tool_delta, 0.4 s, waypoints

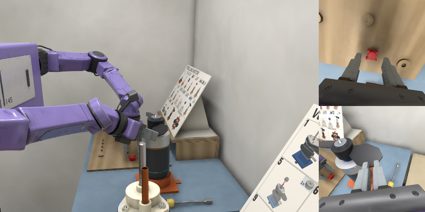R -24 301 779, 67 47 58, 66 0 -75, 12. L -112 478 1060, -1 100 0, 98 1 19, 48. Base. Camera 535, 0 26 97, 100 0 0

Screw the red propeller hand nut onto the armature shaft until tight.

R500500500 L501500528499500500500 B500500500
